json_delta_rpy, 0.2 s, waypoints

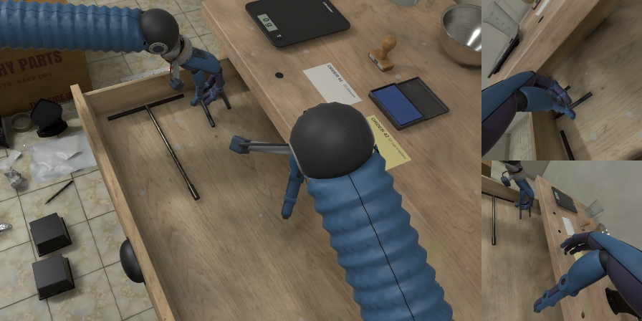R 582 -441 275, 0 0 -100, 100 0 0, 116, tips 15 -27 139, 23 111 142, 6 111 142, -11 111 137. L 869 -176 49, -2 2 -100, -70 71 3, 14, tips 15 -26 144, 24 -55 142, 7 -55 141, -11 -55 138. Camera 168 -420 852, 57 10 -81, 31 -95 10

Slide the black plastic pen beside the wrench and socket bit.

{"right": {"position": {"x": 0.1, "y": 0.3, "z": 0.0}, "rotation": {"roll": -0.1, "pitch": -0.1, "yaw": 0.0}}, "left": {"position": {"x": -50.5, "y": 25.6, "z": 80.0}, "rotation": {"roll": 0.2, "pitch": 0.1, "yaw": -0.1}, "grip": 0.41, "thumb": {"thumb_x": 0.0, "thumb_y": 18.0, "thumb_z": -1.0}, "index": {"index_x": 0.0, "index_y": -18.5, "index_z": 0.0}, "middle": {"middle_x": -1.0, "middle_y": -18.4, "middle_z": 0.3}, "ring": {"ring_x": 0.0, "ring_y": -19.0, "ring_z": 0.0}}}
